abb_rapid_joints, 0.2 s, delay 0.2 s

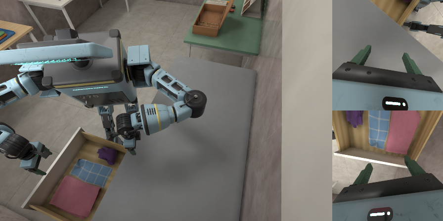R joints 123 56 -100 121 92 -85 -25, 423 -250 966, 1 0 -100, 100 0 1, 90. L joints 112 47 -89 130 91 -91 -11, 368 175 959, -3 0 -100, -100 7 3, 88. Torso joints 435. Base. Camera 759 333 1792, -57 2 -82, 9 99 -4
T_ROB_R: MoveAbsJ [122.6,56.4,-100.0,121.5,92.4,-85.3,-25.4], vmax, fine, tool0;
T_ROB_R: g_MoveTo 89.6;
T_ROB_L: MoveAbsJ [111.9,47.1,-88.8,129.7,90.8,-91.1,-11.3], vmax, fine, tool0;
T_ROB_L: g_MoveTo 88.4;
Set_torso [435.1];
Set_base [0.0,0.0,0.0];

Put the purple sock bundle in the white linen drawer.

T_ROB_R: MoveAbsJ [122.6,56.4,-100.0,121.4,92.4,-85.3,-25.6], vmax, fine, tool0;
T_ROB_L: MoveAbsJ [112.3,57.0,-87.9,130.0,90.7,-91.4,-16.7], vmax, fine, tool0;
